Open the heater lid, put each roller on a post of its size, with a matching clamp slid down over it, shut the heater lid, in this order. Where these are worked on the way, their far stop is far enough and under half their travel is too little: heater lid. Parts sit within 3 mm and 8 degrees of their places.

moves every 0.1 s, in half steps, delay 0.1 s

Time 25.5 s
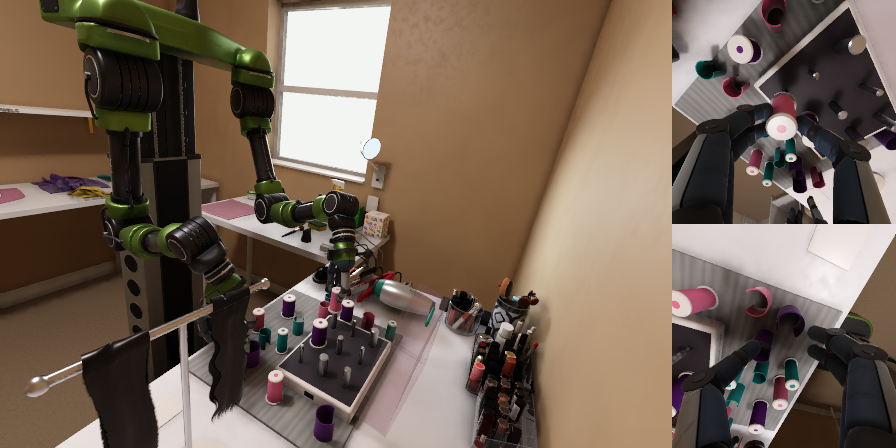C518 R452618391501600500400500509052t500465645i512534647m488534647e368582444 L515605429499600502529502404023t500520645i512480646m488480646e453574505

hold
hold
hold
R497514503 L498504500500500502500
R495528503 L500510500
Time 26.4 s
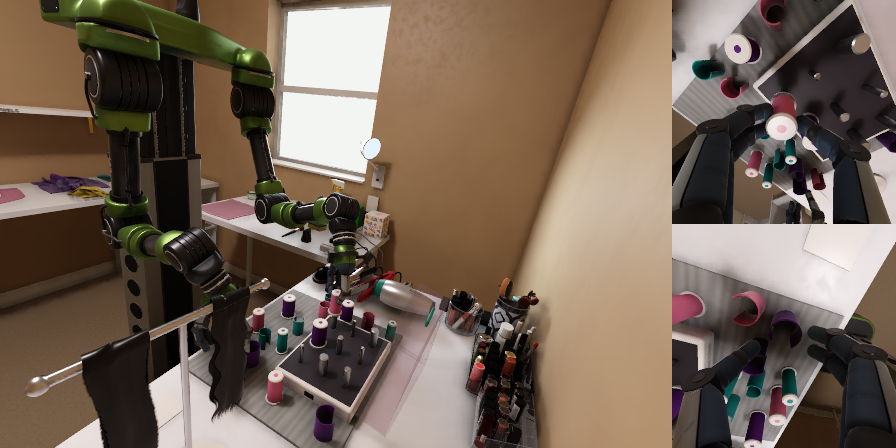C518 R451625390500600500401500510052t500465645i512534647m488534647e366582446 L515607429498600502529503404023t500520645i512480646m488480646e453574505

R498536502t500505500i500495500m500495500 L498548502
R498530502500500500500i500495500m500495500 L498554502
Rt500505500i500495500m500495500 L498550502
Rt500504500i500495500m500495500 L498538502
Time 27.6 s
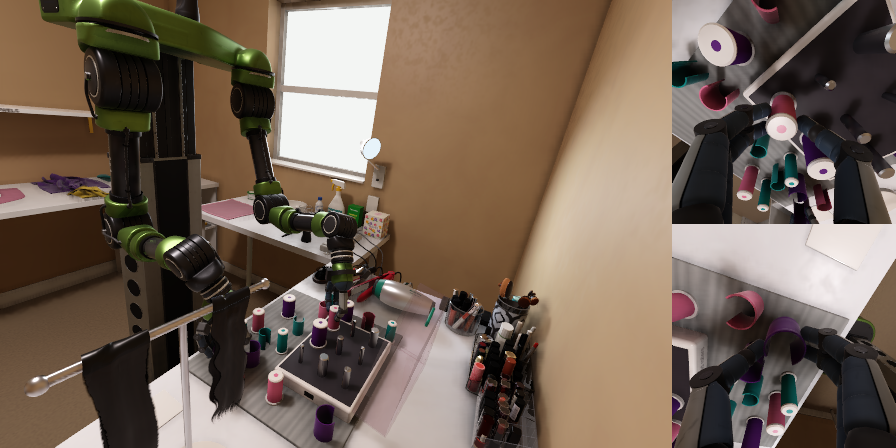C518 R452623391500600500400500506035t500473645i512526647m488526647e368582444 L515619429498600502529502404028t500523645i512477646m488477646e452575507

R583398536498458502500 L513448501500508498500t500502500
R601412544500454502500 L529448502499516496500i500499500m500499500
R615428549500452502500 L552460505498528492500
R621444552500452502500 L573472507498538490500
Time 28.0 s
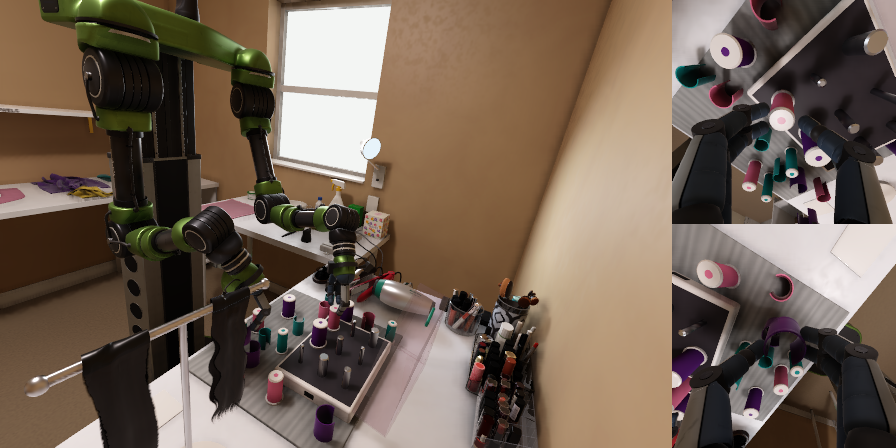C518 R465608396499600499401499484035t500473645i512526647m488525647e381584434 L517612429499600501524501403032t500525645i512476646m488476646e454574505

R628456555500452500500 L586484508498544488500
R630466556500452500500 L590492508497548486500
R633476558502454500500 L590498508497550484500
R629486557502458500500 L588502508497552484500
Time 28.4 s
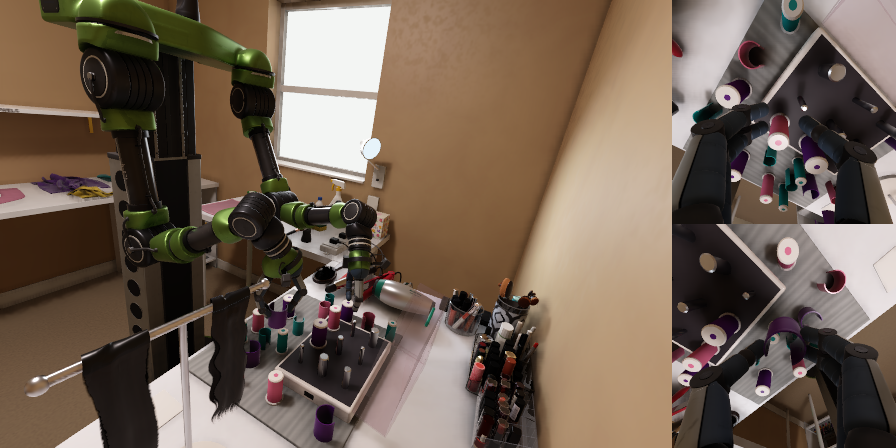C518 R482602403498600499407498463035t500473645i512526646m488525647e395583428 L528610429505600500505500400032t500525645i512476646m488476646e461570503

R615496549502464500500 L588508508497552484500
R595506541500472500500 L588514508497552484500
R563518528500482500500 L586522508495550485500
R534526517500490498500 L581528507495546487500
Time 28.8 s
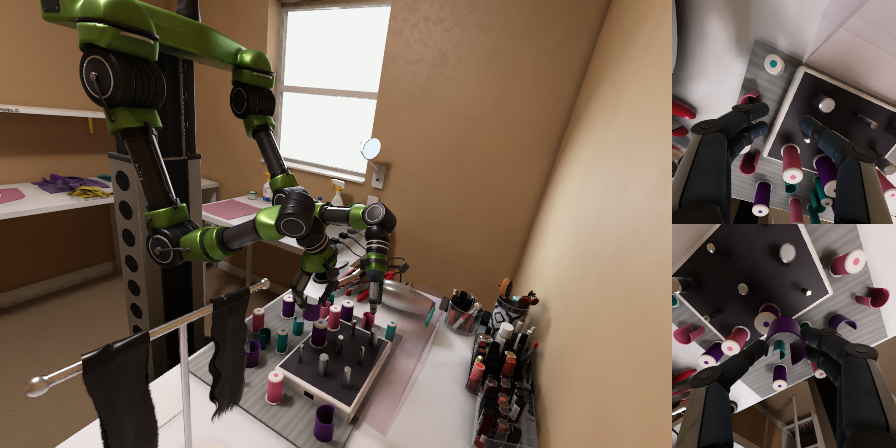C518 R502601411498600499418497443035t500473645i512526646m488525647e413578424 L544612430513599496474499404032t500525645i512476646m488476646e473563501

R512524508 L565532507498538488500
L548530504498528490500
L527522502499518494500
hold
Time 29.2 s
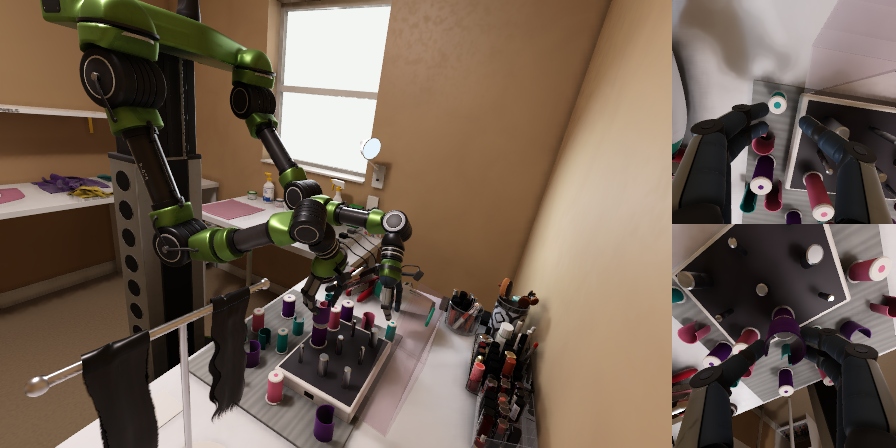C518 R505604412498600499420498441035t500473645i512526646m488525647e413578425 L555617431518598491455500411032t500525645i512475646m488476646e480556499

R498500500
L500500502
hold
hold
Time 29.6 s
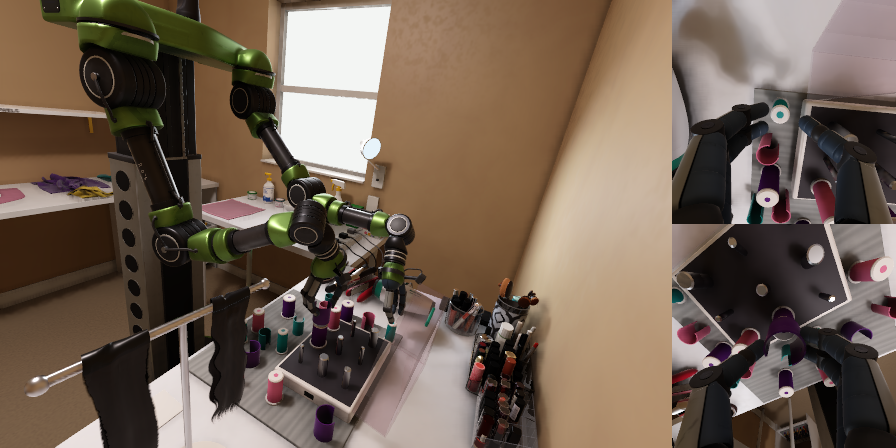C518 R505605412499600499420498441035t500473645i512526646m488525647e413578425 L556618431518598490453500412032t500525645i512475646m488476646e481555499

R498504500 L499516504
R498510502500500498500 L499534506500502498500
R498516502 L499548506
R498522502 L499550504t500497500i500504500m500504500
R498528500 L498544502t500496500m500505500
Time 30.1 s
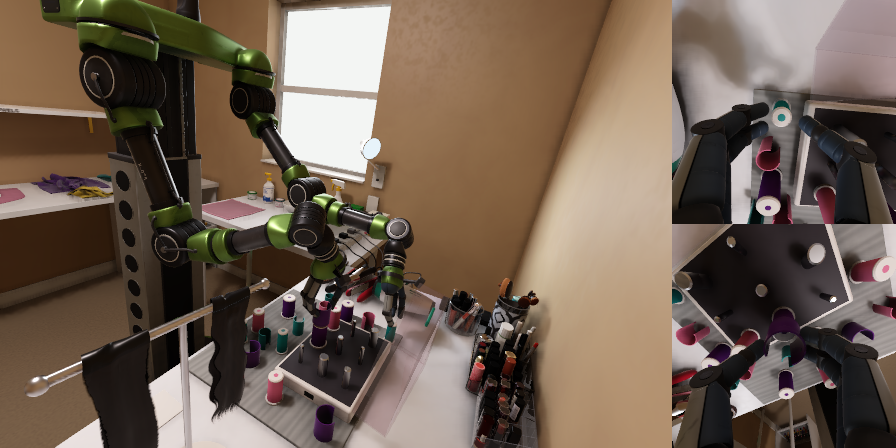C518 R505606412499600498420498441035t500473645i512526646m488525647e412578425 L556623432519598490452500412032t500525645i512476646m488476646e482555499

R498538500 L498534502i500504500
R498552500 L498522502t500496500i500504500m500505500
R498564500 Lt500496500i500504500m500505500
R498564500 Li500504500m500505500
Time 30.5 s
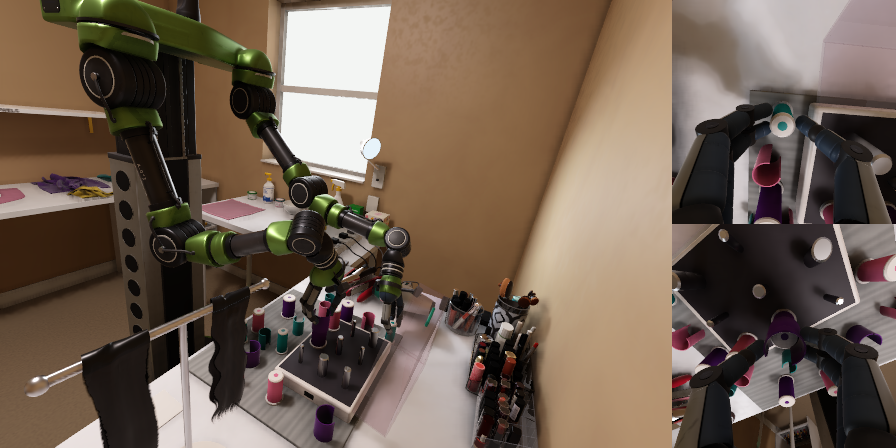C518 R505613412499600498420498441035t500473645i512526646m488525647e410579426 L556628432519598490452500412023t500521645i512480646m488481646e483554498

R498554500 L498498500t500499500i500504500m500502500
R498536500 L498488500t500501500i500504500m500499500
R498522502t500508498i500493498m500493498 L496472501500498500500i500505500
Rt500503500i500498500m500498500 L493446497500490500500t500497499i500501499m500503499
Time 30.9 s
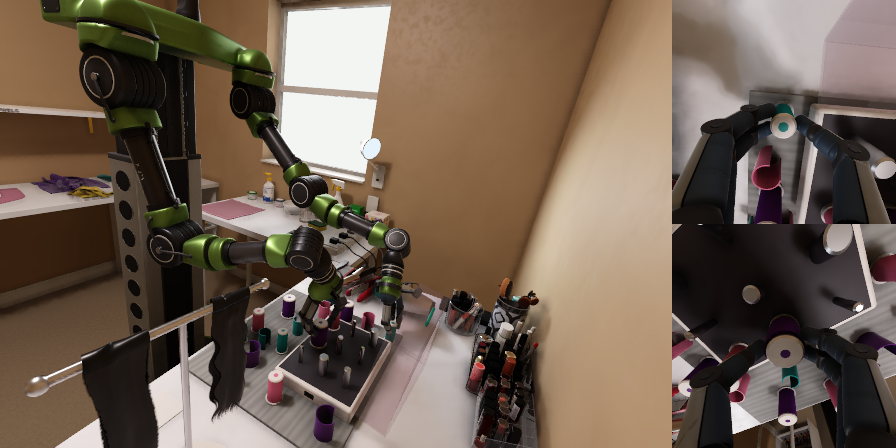C518 R505621412499600498420498441035t500473645i512526646m488525647e409579426 L556628432519598490452500412020t500520645i512484647m488482647e483554498

Rt500499500i500501500m500501500 L490420492500480500500t500492498i500503499m500506499
Rt500498500i500502500m500502500 L481404479500470500500i500502499
R498496500t500497500i500503500m500503500 L472402465502462500500t500495499i500503499m500504499
R498482500t500497500i500503500m500503500 L461410449502456500500t500495498i500504498m500505498
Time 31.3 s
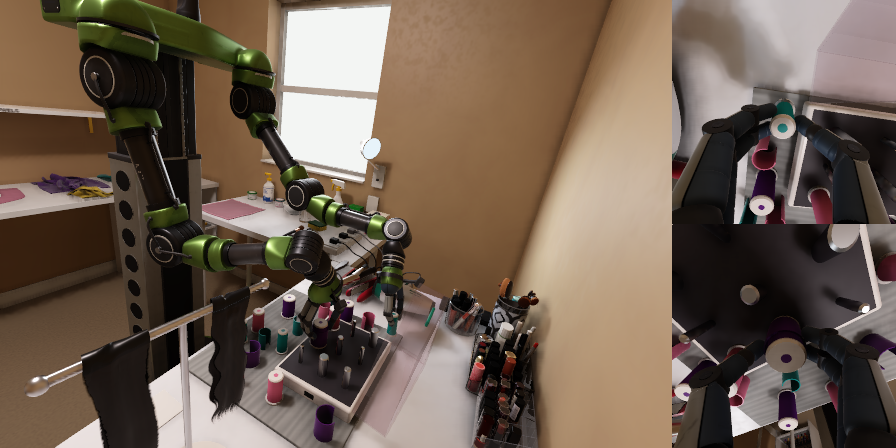C518 R505622412499600498420498441039t500471645i512528647m488527647e409579426 L555617430520598492461500408018t500518645i512484647m488483647e478558499

R498464500 L452424437502454500500t500494498i500505498m500507498
R498448500i500502500m500503500 L446436428502452500500
R492440502t500504500i500495500m500496500 L443450424500452500500t500493498i500506498m500507498
R468446503m500495500 L440460421500452500500
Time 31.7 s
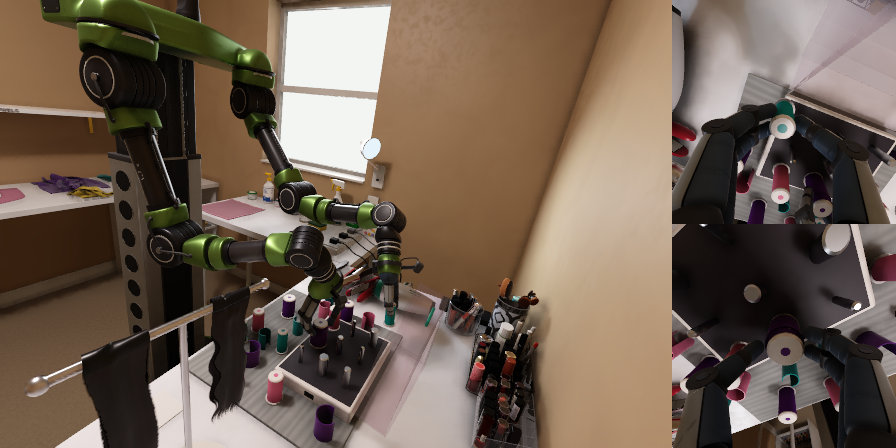C518 R505617412499600498420499441044t500469645i512530647m488530647e410579426 L548605421521598499485502401017t500518645i512484646m488484647e472559493

R440458507502502500500 L437470417500452500500
R406472510502504500500 L434478412502452500500m500507497
R384482512502506500500t500506499i500496499m500495499 L434486410502454500500t500492497
R368492514500506500500t500501500i500498500m500498500 L439496417500460498500i500506498m500508497
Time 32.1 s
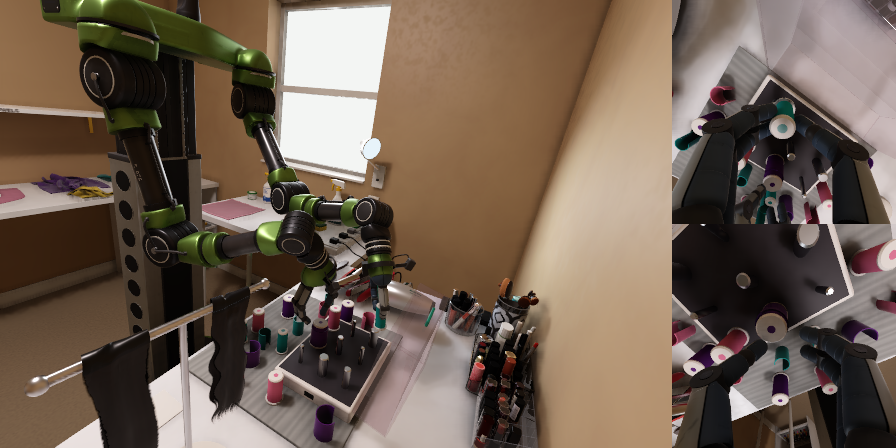C518 R496610413500600499419499442035t500473645i512525647m488525647e401581428 L539601408520598505511503401017t500518645i512484646m488484647e468557485

R362502513500508500500i500501500m500501500 L449508431500468498500
R362510515i500501500m500502500 L464518456500478498500i500507498
R364518514502508502500 L479526478
R370526515 L491522494t500491497
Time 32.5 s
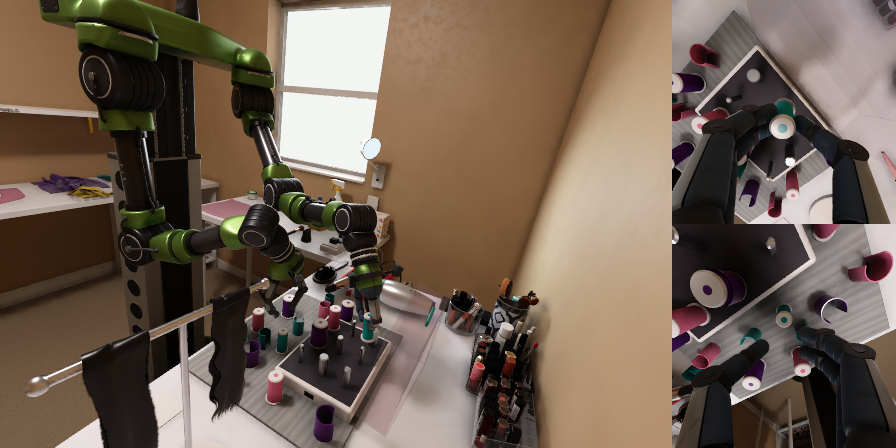C518 R475611415501600499417500445033t500474645i512524646m488524647e381584434 L531603397520598509527503404017t500518645i512484646m488484646e465554479

R382532515500506502500 L498514500
R406536512
R434534508500504500500 L500502502m500509497
R462524504
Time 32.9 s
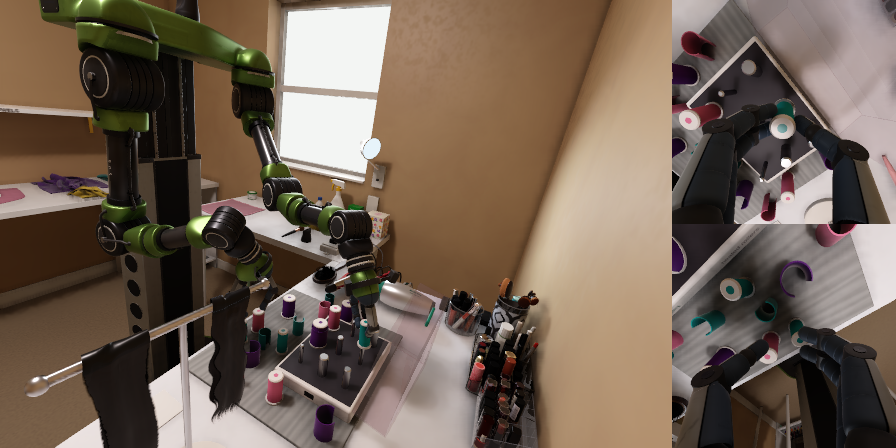C518 R459615417500600500415500447033t500474645i512524646m488525646e367583440 L531605397520598509528503404017t500518645i512484646m488484646e464554479

R480514504
hold
hold
hold
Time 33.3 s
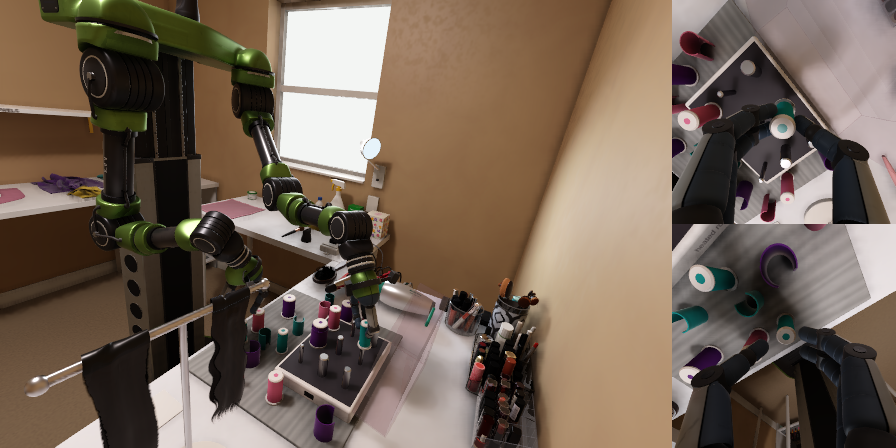C518 R455618417500600500415500448033t500474645i512524646m488525646e362582442 L531605397520598509528503404017t500518645i512484646m488484646e465554479

hold
hold
hold
L499498504
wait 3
L498498502499500504500
L501500504498500509500
L501500504498500511500
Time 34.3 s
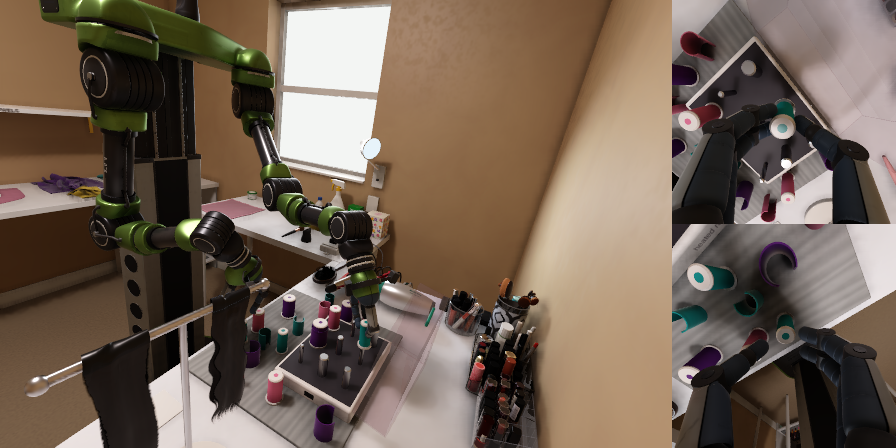C518 R454618417500600500415500448033t500474645i512524646m488525646e362582442 L531605397519598509528503404017t500518645i512484646m488484646e465554479

L503502503498500511500
L501504504
R498502502 L498506502
R497516503 L498512502
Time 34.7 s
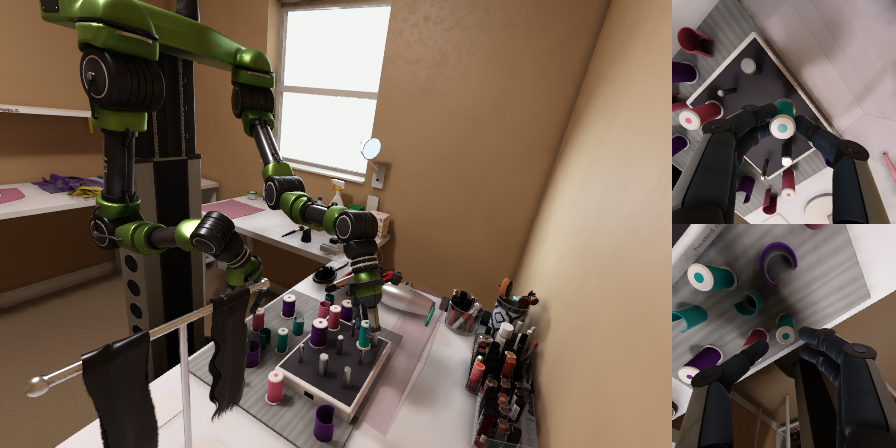C518 R454618417500600500415500448033t500474645i512524646m488525646e362582442 L531606397514599508528504404017t500518645i512484646m488484646e467552479

R495530503 L498518502
R497542503 L498528502
R498546502t500503500i500496500m500496500 L498536502
R498542502t500504500m500495500 L498546502
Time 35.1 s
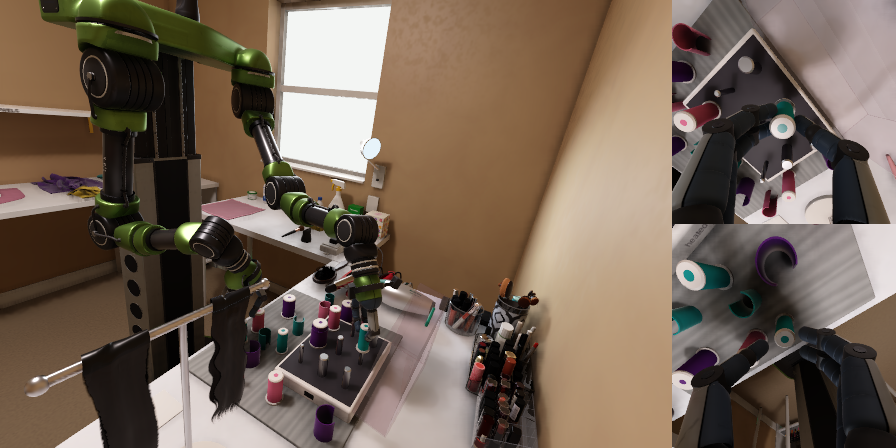C518 R454623417500600500415500448033t500474645i512524646m488525646e361581443 L531609397513599508528504404017t500518645i512484646m488484646e467552479

R498534502i500496500 L498552502
R498522502t500504500i500496500m500495500 L498548502
Rt500504500i500496500m500495500 L498538502
Rt500504500i500496500m500495500 L498526502
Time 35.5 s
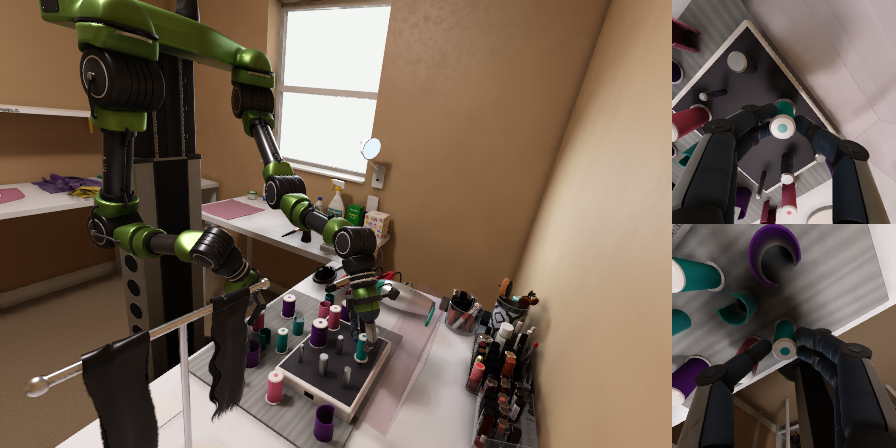C518 R454628417500600500415500448023t500479645i512519646m488519646e360581443 L531617397513599508528504404017t500518645i512484646m488484646e467552478

Rt500504500i500496500m500495500 L498516502t500493498i500506498m500507498
R498488502t500499500i500495500m500501500 Lt500498499i500502499m500502499
R500472500t500501499i500499499m500498499 Lt500501500i500499500m500499500
R504442499t500506498i500497499m500495498 L498500502t500502500i500498500m500498500
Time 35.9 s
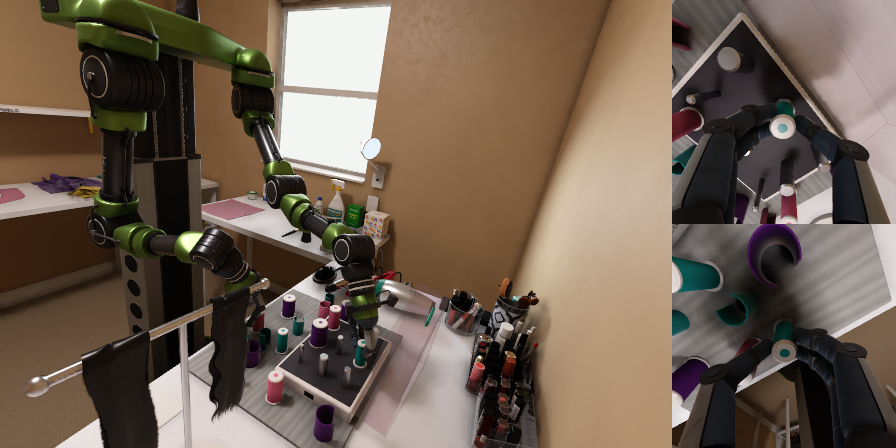C518 R454628417500600500415500448020t500480646i512516647m488517647e360581443 L531620397513599508528504404018t500519645i512484646m488484646e467551478

R513414493498502500500t500511497i500495498m500492498 L498496502t500503500i500497500m500497500
R535398482498504502500t500508498i500496499m500495499 L498478502
R557394472i500495498m500494498 L499458504i500498500
R581404458500506502500 L496448511500504500500i500497500m500498500
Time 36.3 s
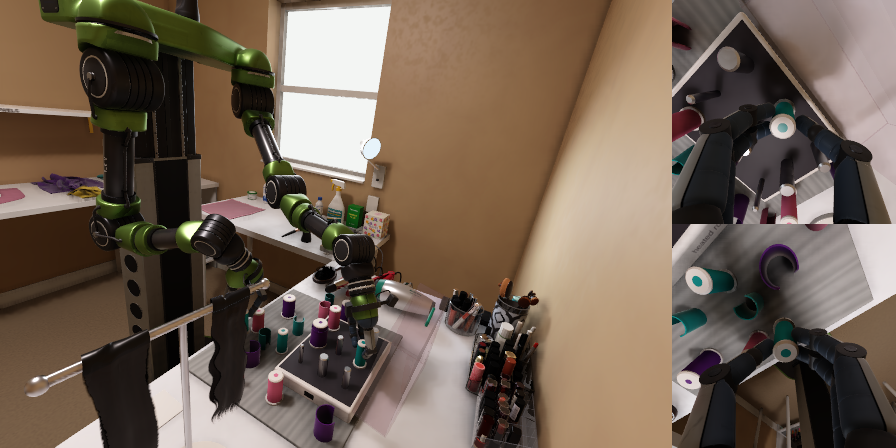C518 R457616416500600500414500449017t500482645i512517647m488517647e368583440 L531619397513599508528504404023t500522645i512481646m488481647e467552479

R599418448500506502500 L493446524500508500500t500504500i500494500m500495500
R610436442498508502500 L483456555498520500500t500507500i500492500m500492500
R618452438 L473468585498532498500i500493500
R621468435498506500500 L466478609498542498500
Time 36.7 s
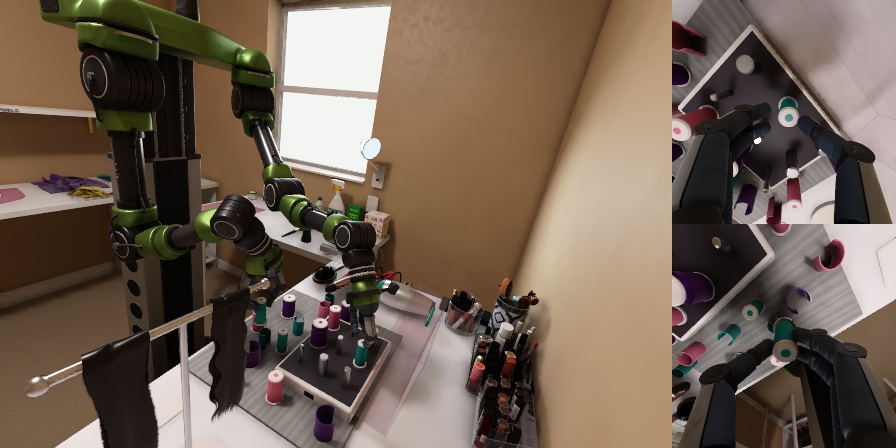C518 R472604407499600500413499452017t500482645i512516646m488516647e388583431 L530611401514599507523503403034t500526645i512475646m488475647e464559485

R620480438498506500500 L462486620498548498500
R606492443t500507498i500494498m500493498 L460492621498552498500t500501501
R588504453498504500500t500508497i500493498m500492497 L460498619498554498500
R559518469t500509497 L461500617498554498500
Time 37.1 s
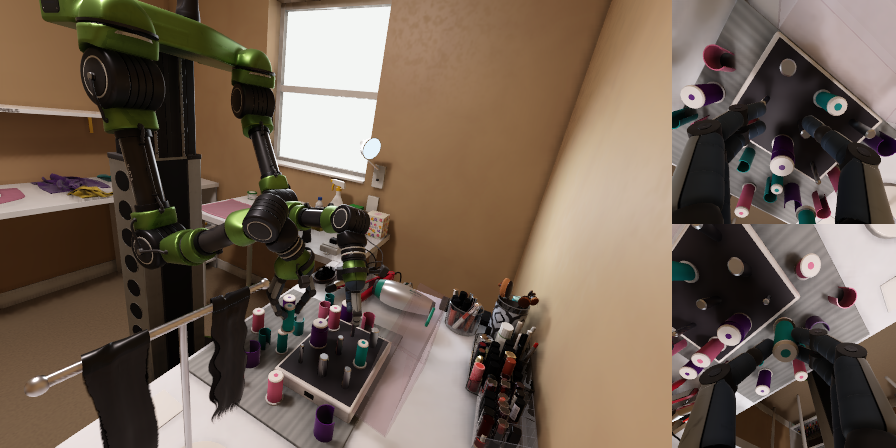C518 R490601398498600499411498454017t500482645i512516646m488516647e405580422 L525609419516599501498502400040t500529645i512472646m488472647e457571500

R531526483500502498500 L463502614498554498500
R511522496m500492497 L463506614500554498500
R502514500i500492497 L465508614500554498500
L463512616498552498500
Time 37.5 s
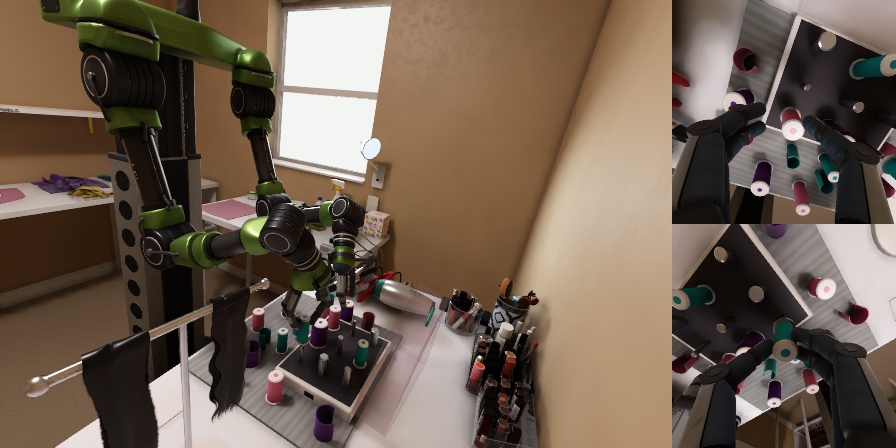C518 R496604394498600499411498455017t500482645i512516646m488516646e408579421 L519610436517598495470501405040t500530646i512472646m488472647e451577512

L463518616498552498500
L464524618498552498500
L465530614498548498500
L469532594500540498500
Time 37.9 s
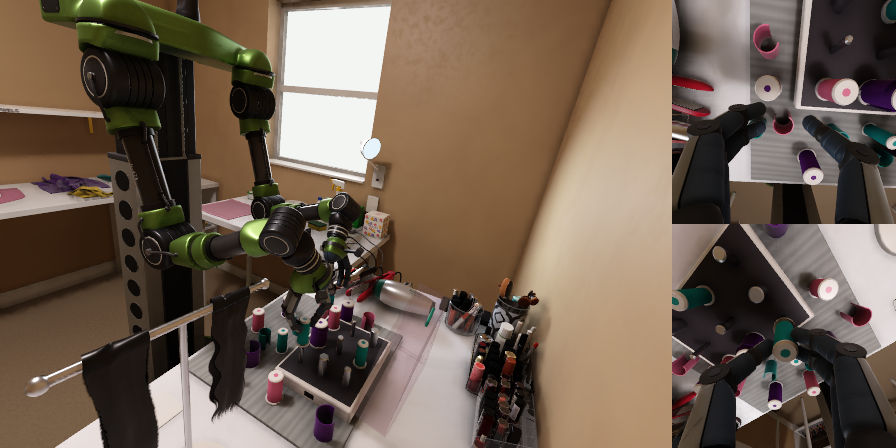C518 R496605394498600499411498455017t500482645i512516646m488516646e408579421 L514613454517598489444500417040t500530646i512472646m488472647e444581523

L476532570500530500500
L485524544500518500500
hold
hold
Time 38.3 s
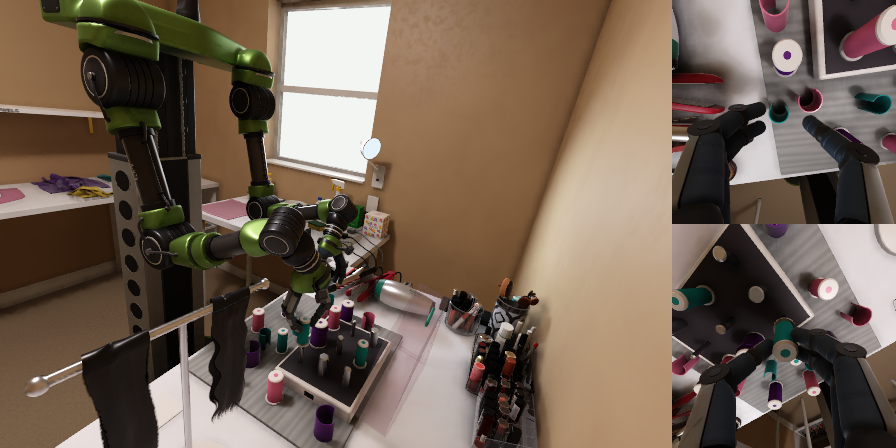C518 R496605395498600499411498455017t500482645i512516646m488516646e407579421 L511617465515598486432500427040t500530646i512472646m488472647e440582527

hold
hold
R498504502 L497514505
R498508502 L495530505
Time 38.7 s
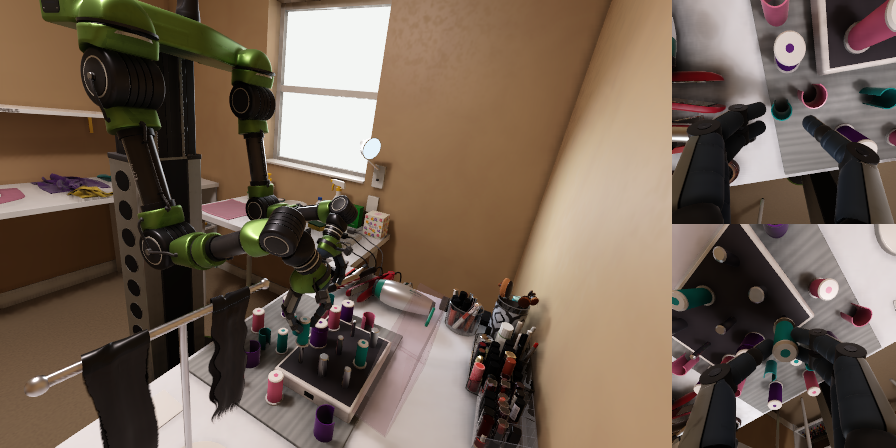C518 R496605394498600499411498455017t500482645i512516646m488516646e407579421 L510618465515598486431500427040t500530646i512472646m488472647e440582527

R498516502 L495546507502502500500
R498520500 L497554505
R498528500 L497554505
R498536500 L498550502t500495500i500504500m500504500
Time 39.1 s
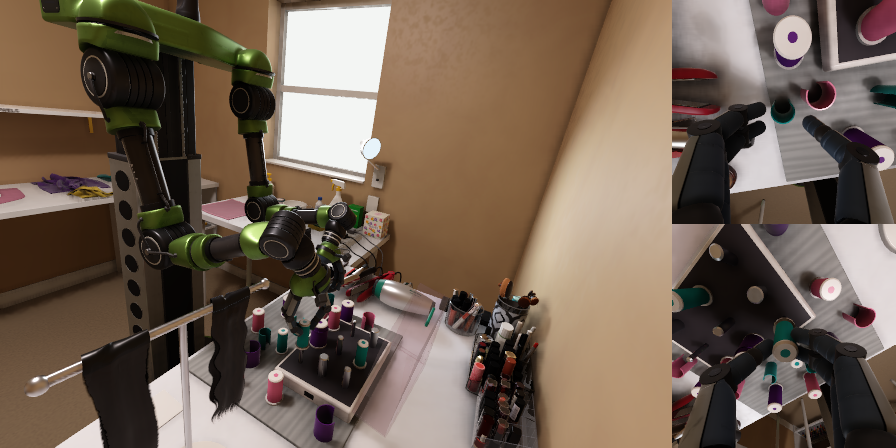C518 R496608395498600499411498455017t500482645i512516646m488516646e407579422 L510626466515598486431500428040t500530646i512472646m488472647e439582528

R498548500 L498540502t500494500i500505500m500505500
R498554500 L498530502t500494500m500505500
R498550500 Lt500494500i500505500m500505500
R498540502 L498510500t500494500i500505500m500505500
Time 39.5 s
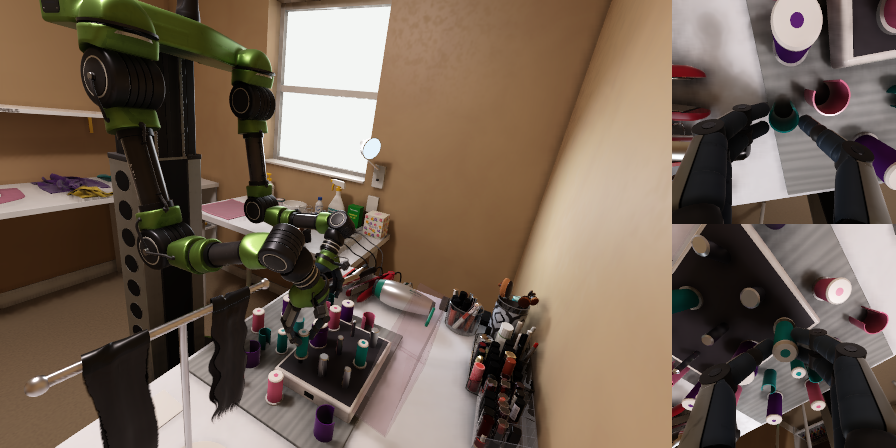C518 R496616394498600499411498455017t500482645i512516646m488516646e405580423 L510631466515598487431500428028t500523646i512477646m488477647e438583528

R498526502 Lt500494500m500505500
R498516502t500507497i500495498m500494498 L498500500t500500499i500499500m500505500
Rt500502499i500498499m500498499 L498488500m500505500
Rt500499500i500501500m500501500 L500470500500498500500m500505500
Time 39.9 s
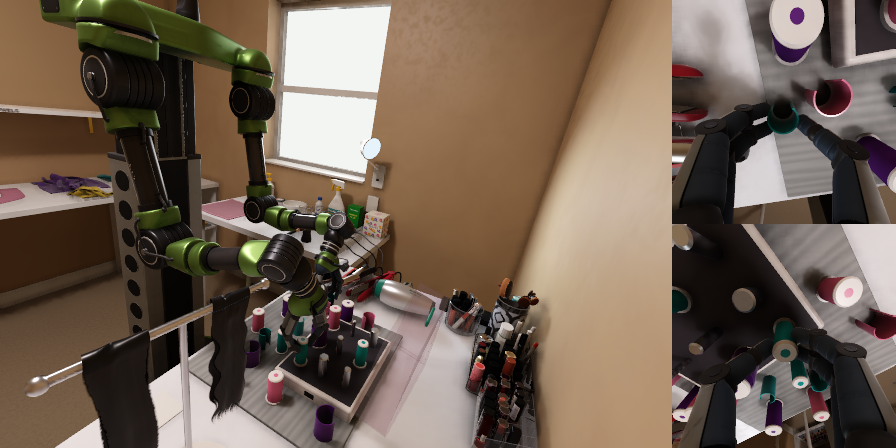C518 R496620395498600499411498455017t500482645i512516646m488516646e404580423 L510631466515598486431501428025t500522646i512477647m488483647e438583528

Rt500498500i500502500m500502500 L503440493500492500500t500499500i500501500m500501500
R498496500t500497500i500503500m500503500 L504412481500484500500t500494499i500504499m500501499
R498480500 L511396457500474500500t500493499i500505499m500501499
R496460501t500498500 L518394431500466500500t500494498m500503499
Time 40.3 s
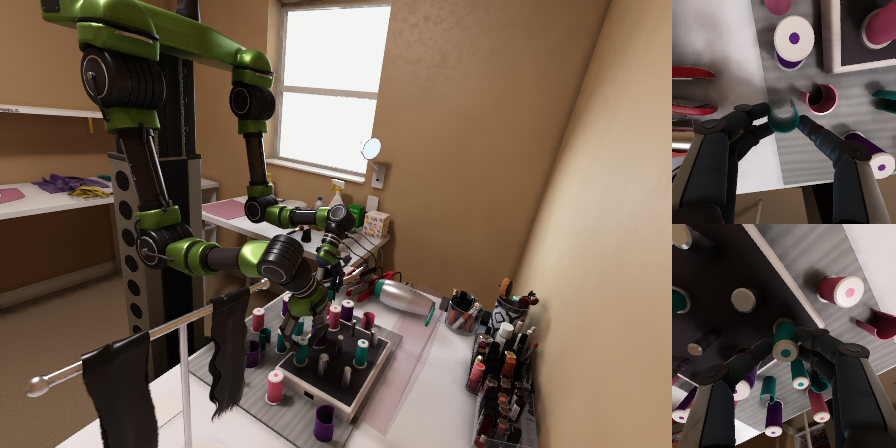C518 R496619395498600499411498455023t500479645i512519646m488519646e404580423 L511621464516598488436501423022t500520645i512477647m488484646e440582527

R491448508500498500500i500502500m500502500 L527404404500458500500t500494498i500506498m500504498
R481448518500494500500t500496500i500505500m500505500 L531418387502456500500t500494498i500507498m500505498
R458458544500486500500t500493500i500508500m500508500 L535434376502452498500t500494498
R434470567500478500500 L536446370502452498500t500493498i500508498
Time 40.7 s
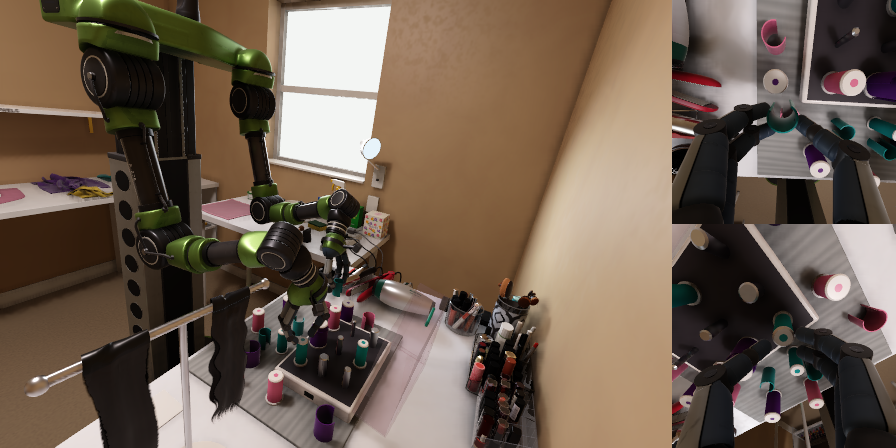C518 R494612396498600499411498454028t500477645i512522646m488522646e404580423 L515609451518598492452502412021t500519645i512477647m488485646e446580521

R413482590500470500500 L537456365500450498500m500505499
R401494601502464500500 L538464361500452498500t500491497i500509497m500506498
R396504606502462500500 L540472359500452498500t500490497i500510497
R398514605502462500500 L540478359500452498500
